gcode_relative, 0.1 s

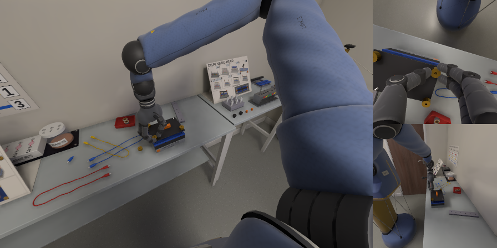R 606 -76 119, 0 0 -100, -31 95 0, 13, tips 0 -19 176, 15 14 177, -15 18 178. Base. Camera 133 -38 593, 69 -29 -66, -39 -92 0

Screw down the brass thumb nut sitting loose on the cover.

G91 G1 X-0.9 Y0.3 Z0.2 A0.0 B0.1 C-10.2 S0.2
